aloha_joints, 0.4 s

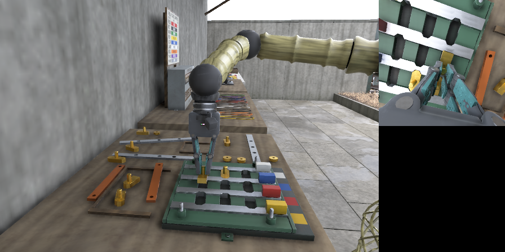R joints 98 32 74 97 98 70 -13, 776 -33 70, 3 13 -99, 97 -25 -1, 11. Torso joints 647. Base. Camera 907 664 373, -13 -96 -26, -99 13 1
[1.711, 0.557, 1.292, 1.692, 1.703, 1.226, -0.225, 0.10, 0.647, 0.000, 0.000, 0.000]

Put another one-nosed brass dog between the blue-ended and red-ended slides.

[1.705, 0.557, 1.284, 1.696, 1.688, 1.214, -0.227, 0.00, 0.647, 0.000, 0.000, 0.000]
